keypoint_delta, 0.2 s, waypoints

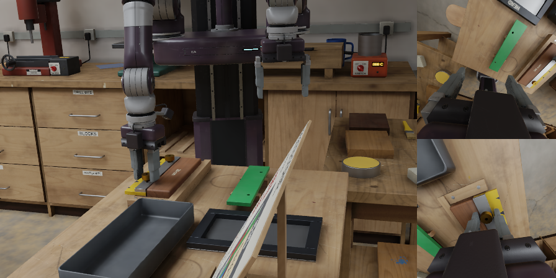R -168 421 1150, 0 100 1, -89 0 45, 35. L 163 241 1184, 0 100 0, -100 0 1, 94. Base. Camera 478, -1 28 96, 100 5 0

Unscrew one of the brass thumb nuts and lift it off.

R500500500485500481517500519 L500500500500500500500500500 B500500500
